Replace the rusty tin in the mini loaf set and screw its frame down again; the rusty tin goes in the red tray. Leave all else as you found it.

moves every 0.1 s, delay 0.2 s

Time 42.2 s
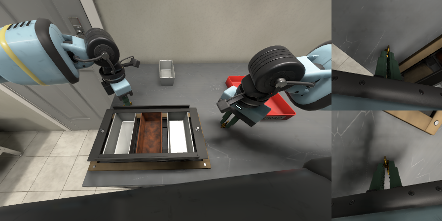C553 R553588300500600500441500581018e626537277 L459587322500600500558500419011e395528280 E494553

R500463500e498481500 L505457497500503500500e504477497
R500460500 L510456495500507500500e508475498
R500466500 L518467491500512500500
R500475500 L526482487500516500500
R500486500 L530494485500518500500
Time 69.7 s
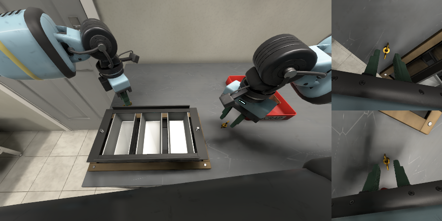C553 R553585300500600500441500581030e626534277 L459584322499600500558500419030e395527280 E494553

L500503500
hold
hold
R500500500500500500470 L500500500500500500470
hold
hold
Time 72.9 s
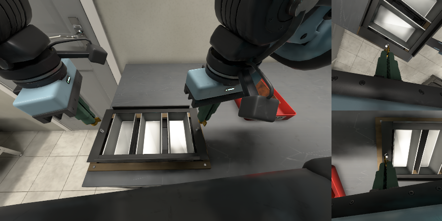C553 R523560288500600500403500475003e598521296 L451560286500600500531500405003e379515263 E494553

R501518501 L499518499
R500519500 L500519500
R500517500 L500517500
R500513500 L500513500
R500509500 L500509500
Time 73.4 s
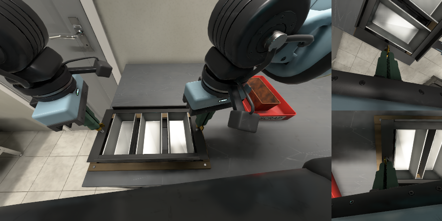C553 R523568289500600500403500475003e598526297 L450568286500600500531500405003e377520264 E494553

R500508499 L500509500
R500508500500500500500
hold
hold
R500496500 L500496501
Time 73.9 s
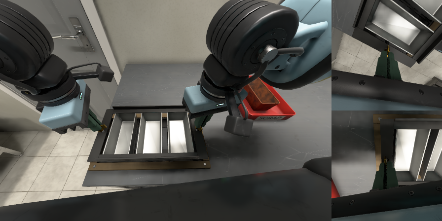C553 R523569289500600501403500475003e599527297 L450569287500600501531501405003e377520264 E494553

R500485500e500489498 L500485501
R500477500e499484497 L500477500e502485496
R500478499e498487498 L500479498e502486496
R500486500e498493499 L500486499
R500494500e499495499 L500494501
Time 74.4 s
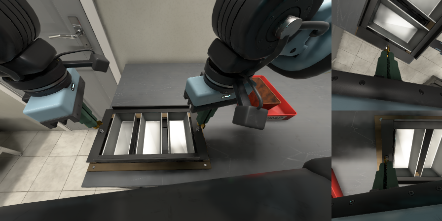C553 R523562289500600500403500475003e599523296 L450563286500600500531500405003e378517263 E494553

Re499496499
hold
R500500500
hold
R500501500
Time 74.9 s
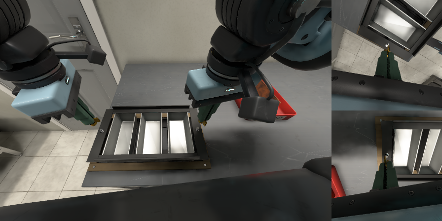C553 R523560288500600500403500475003e598520296 L450560286500600500531500405003e378515263 E494553

R500506500 L500506500
R500512500 L500512500
R500517500 L500517500
R500519500 L500519500
R500516500 L500516500
R500512500 L500512500
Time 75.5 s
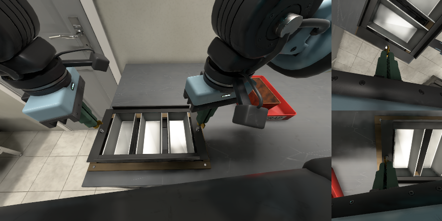C553 R523564289500600500403500475003e598523296 L450564286500600500531500405003e378517263 E494553

R500509500 L500509500
R500507500 L499508500
R501504500
hold
hold
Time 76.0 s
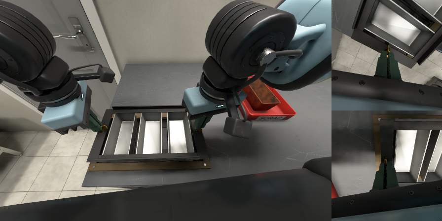C553 R523570289500600500403500475003e599527297 L451570286500600500531500405003e377520264 E494553

R501492501 L499492500
R501480501 L499481500
R501473500 L499474500
R501476499 L499476499
R500484500 L499483499e502489497
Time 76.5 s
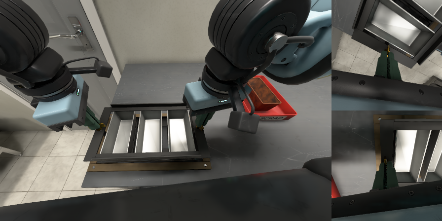C553 R523565288500600499403500475003e599525296 L451566286500600499531499405003e378519263 E494553

R500493500 L500493500
hold
hold
L500499500
hold
hold
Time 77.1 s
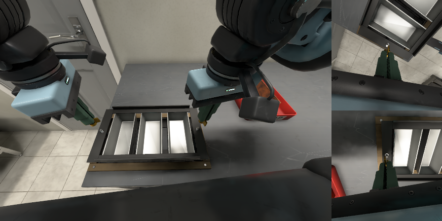C553 R523560288500600500403500475003e598522296 L450560286500600500531500405003e378515263 E494553

hold
R499506501e499500500 L501506500
R499512501e501502500 L501513499
R500517501 L500517499
R500518500 L500519500
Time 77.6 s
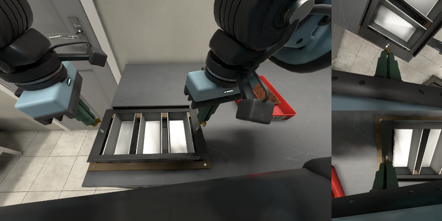C553 R523562289500600500403500475003e598522296 L451562286500600500531500405003e378516263 E494553

R500516500 L500516500
R500513500 L500513500
R500510499 L500509500
R500508499 L499507500
L499505500
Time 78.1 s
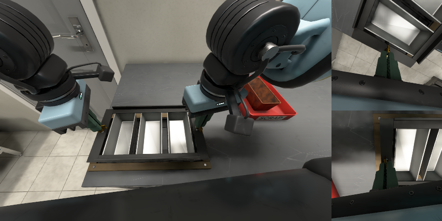C553 R523569289500600500403500475003e599526297 L451570286500600500531500405003e377520264 E494553

hold
hold
R500496500 L499492500
R500484500 L499481500
R500477499 L500473499
R500479498 L499474499e501485495
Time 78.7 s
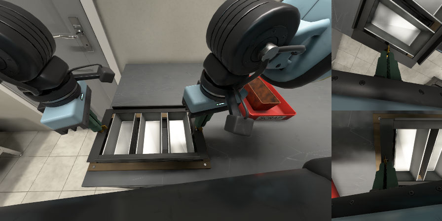C553 R523568289500600500403500475003e599526296 L450569286500600500531500405003e377520264 E494553

R500486499 L500482500
R500493501 L500493501
hold
hold
hold
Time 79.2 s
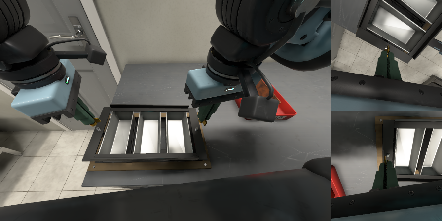C553 R523560289500600500403500475003e598521296 L450560286500600500531500405003e378515262 E494553

R498506498 L498506499
R497513497e498501501 L497513499
R497517498e500506502 L498518499
R499518499e499509502 L499518500
R500517499e501508501 L500516500
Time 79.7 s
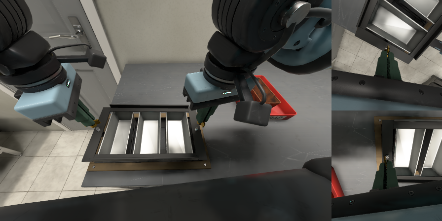C553 R522563288500600500403500475003e597523297 L450563286500600500531500405003e377517262 E494553

R501512500e501505500 L500514500
R500509501 L500517500
R500508501 L500518501
L500517500
hold
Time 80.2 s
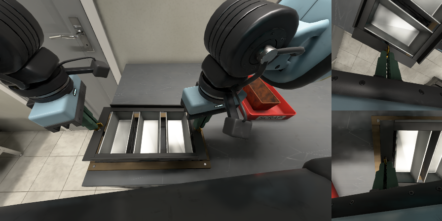C553 R522570288500600501403500475003e598525297 L449567286500600501531501405004e377519263 E494553

hold
R500492501 L500501500
R499481501 L500489500
R500473500 L500480500
R500476499 L500478499
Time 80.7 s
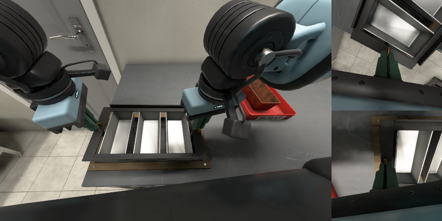C553 R522569288500600500403500475003e598525297 L450568286500600500531500405003e377519263 E494553

R500484500 L500486499
R500494501 L500493501
R500498501 L500498501
hold
hold
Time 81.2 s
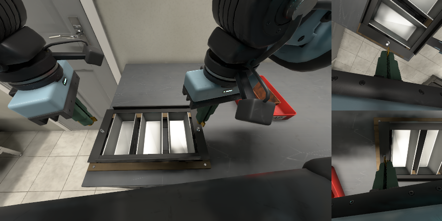C553 R522560288500600500403500475003e597521296 L449560286500600500531500405003e377516262 E494553

hold
R503506500 L503507501
R505512499 L506514501
R504516499 L505518500e502504504
R501517499 L502519500
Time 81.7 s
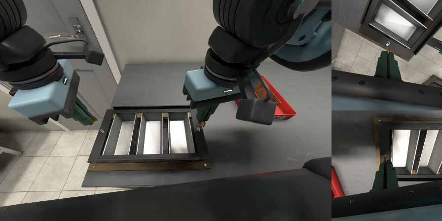C553 R523561288500600500403500475003e598522296 L450562286500600500531500405003e378517264 E494553

R500516500 L500517500
R500512500 L500514500
R500509500 L500510500
R500506500e500501500 L500507500
Re500497499 L500504500
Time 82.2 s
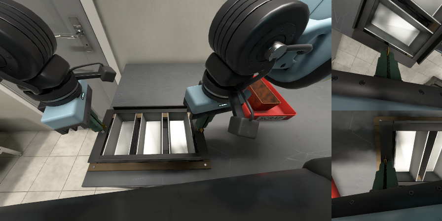C553 R523569288500600500403500475003e599527297 L451571286500600500531500405003e378520264 E494553

R500502500
hold
hold
R500502500500523500500 L500501499500523500500
R500501500500547500500 L500501499500546500500e499505501
